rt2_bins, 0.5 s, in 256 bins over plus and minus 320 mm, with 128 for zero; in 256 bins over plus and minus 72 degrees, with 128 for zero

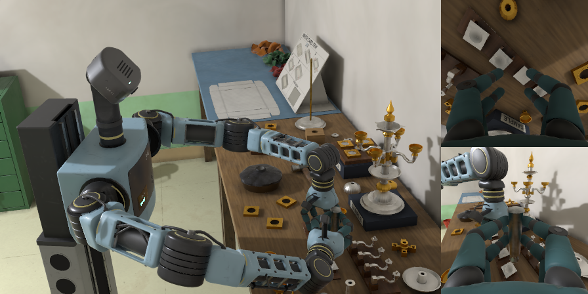R 615 -42 185, 26 96 -3, 97 -26 3, 14, tips 19 -14 131, 19 17 130, -19 16 130, -19 -15 130. L 590 97 74, 0 0 -100, -82 57 0, 35, tips 19 26 131, 19 -25 131, -19 -25 131, -19 26 131. Base. Camera 528 -1170 967, -15 88 -45, 99 13 -6

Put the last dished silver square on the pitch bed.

0 128 128 128 128 128 128 255 128 128 128 128 128 128 128 128 128 128 128 128 127 133 127 128 128 127 176 128 128 128 128 128 128 128 128 128 128 128 128 128 128 128
